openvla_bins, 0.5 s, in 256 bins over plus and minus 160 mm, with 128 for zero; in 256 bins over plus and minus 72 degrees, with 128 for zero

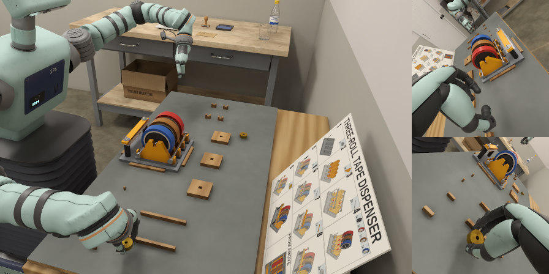R -171 227 679, -5 84 53, 22 -51 83, 20, tips 13 23 104, 20 55 105, 5 55 105. L -94 -218 1158, -5 84 54, -7 -54 84, 15, tips 14 -20 91, 14 -58 91, 5 -37 62. Base. Camera 621, 5 -84 -54

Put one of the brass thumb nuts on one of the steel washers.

122 57 187 128 118 122 16 128 128 128 128 128 128 128 128 128 128 128 128 128 128 128 48 128 128 128 128 128 128 128 128 128 128 128 128
